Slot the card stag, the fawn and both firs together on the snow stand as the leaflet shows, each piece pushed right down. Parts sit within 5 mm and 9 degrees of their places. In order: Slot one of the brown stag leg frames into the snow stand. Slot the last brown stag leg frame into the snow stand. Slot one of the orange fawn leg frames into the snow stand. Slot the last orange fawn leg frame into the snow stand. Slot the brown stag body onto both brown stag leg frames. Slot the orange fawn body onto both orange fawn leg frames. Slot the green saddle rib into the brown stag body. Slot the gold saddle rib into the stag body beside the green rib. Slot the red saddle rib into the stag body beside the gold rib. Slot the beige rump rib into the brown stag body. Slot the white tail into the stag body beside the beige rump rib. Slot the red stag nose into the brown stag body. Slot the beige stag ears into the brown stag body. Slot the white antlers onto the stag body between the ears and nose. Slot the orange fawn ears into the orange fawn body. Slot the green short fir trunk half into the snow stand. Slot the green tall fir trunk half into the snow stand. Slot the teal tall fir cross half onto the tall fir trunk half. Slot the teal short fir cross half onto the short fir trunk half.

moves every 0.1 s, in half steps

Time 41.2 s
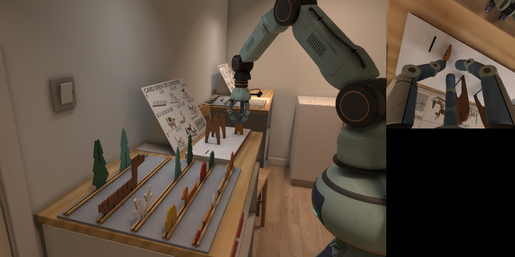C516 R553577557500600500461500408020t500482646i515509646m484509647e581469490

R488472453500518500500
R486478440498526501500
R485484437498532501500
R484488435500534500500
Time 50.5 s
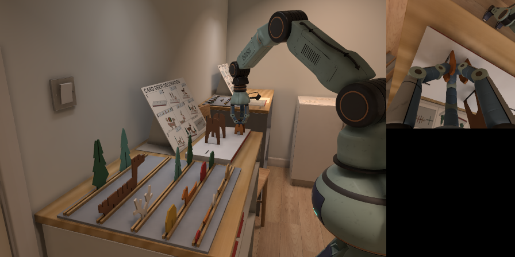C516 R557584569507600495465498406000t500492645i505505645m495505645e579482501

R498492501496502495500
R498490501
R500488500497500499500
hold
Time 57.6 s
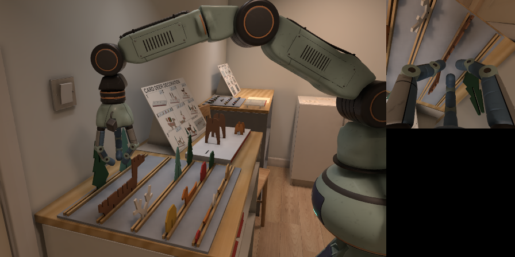C516 R452567418501600500405501531021t500482646i516509647m484509646e535486426

R499512507499500503500
R497524512
R498532510
R499540503
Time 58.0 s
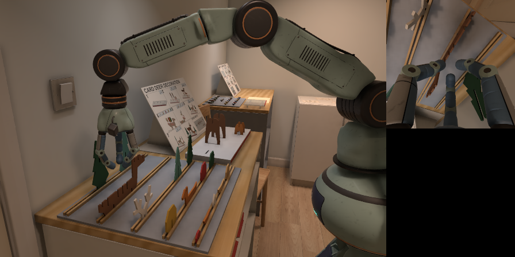C516 R451572420500600500405500532021t500482646i516509647m484509646e534487427

R500548500
R500550500
R500548500
R500548500t500505500i496498500m504498500
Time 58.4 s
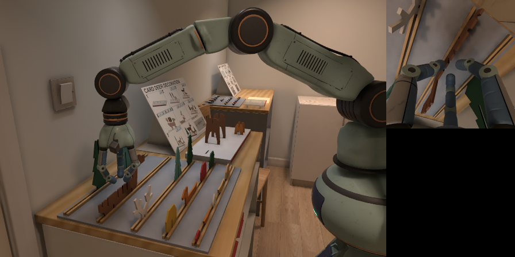C516 R451583420500600500405500532021t500482646i516509647m484509646e532491427

R500540500
R502534499i495498500m504498500
R500520500t500505500i495497500m504498500
Ri495497500m504498500
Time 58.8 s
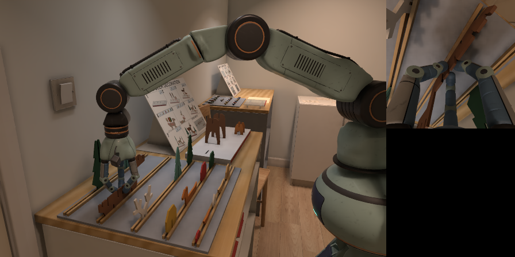C516 R451590420500600500405500532011t500487646i511507647m488507647e530494427

Rt500505500i495497500m504497500
Rt500499500i500499500m504497500
Rm505497500
Ri501500499m506496499
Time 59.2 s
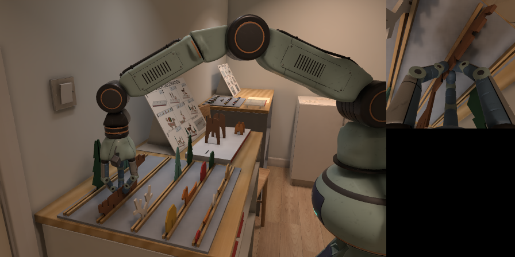C516 R451590420500600500405500531007t500487647i509506647m492505647e531494427

R500498500t500509496i489494494m509494494
R500486500t500522488i475485482m522486481
R501474502t500531479i465480467m532481466
R508464512t500532477i465479464m534479463
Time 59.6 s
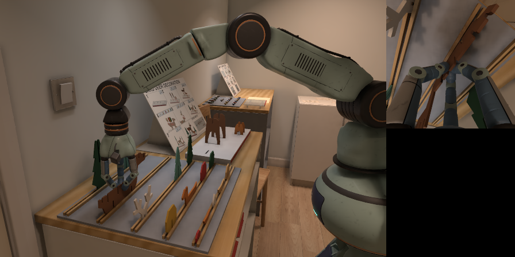C516 R451586420500600500405500531000t500490646i505504645m495504646e532491427

R517460528m534480464
R529458550
R541460567
R549458579t500530478
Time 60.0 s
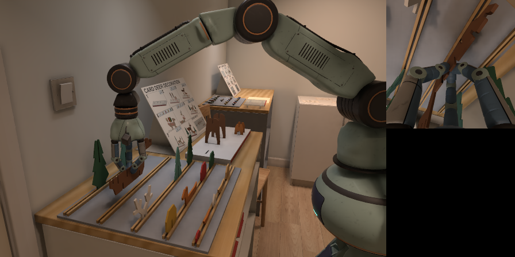C516 R457578430499600500405500531000t500491646i505504645m495504645e537482432

R552460586
R553462588
R553466588502502499500
R552468586
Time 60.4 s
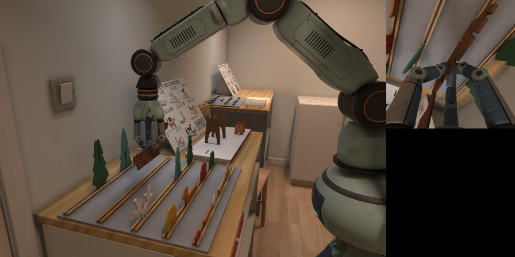C516 R469570449499600500405499532000t500491646i505504645m495504645e547470441

R554468590
R553470588
R554472590499502498500
R554472590
